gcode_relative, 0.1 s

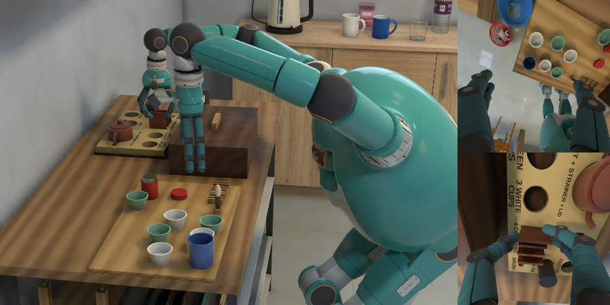R 526 -488 78, 0 0 -100, 98 -18 0, 43, tips 0 -32 145, 12 22 145, -12 35 147. L 547 275 273, 0 0 -100, 0 -100 0, 126, tips 0 75 145, 12 -74 147, -12 -74 147. Base. Camera 763 1675 876, -19 -90 -39, -98 21 0

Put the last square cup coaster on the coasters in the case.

T1 G91 G1 X0.0 Y0.0 Z-0.8 A0.0 B0.0 C0.0 S28.5
